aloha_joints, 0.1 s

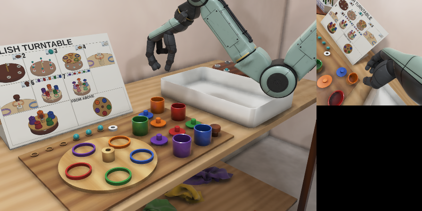R joints -21 27 111 -4 -102 4, 635 221 973, 0 0 -100, 96 27 0, 24, tips 20 35 149, 31 78 150, 8 78 150, -13 49 79. Torso joints 601. Base. Camera -83 938 1245, 66 -64 -38, -70 -71 -1
[-0.366, 0.478, 1.946, -0.061, -1.785, 0.062, 0.21, 0.020, 0.035, 0.149, 0.031, 0.078, 0.150, 0.008, 0.078, 0.150, -0.013, 0.049, 0.079, 0.601, 0.000, 0.000, 0.000]

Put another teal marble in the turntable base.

[-0.443, 0.515, 1.858, -0.063, -1.730, 0.070, 0.20, 0.020, 0.035, 0.149, 0.031, 0.078, 0.150, 0.008, 0.078, 0.150, -0.013, 0.049, 0.079, 0.600, 0.000, 0.000, 0.000]
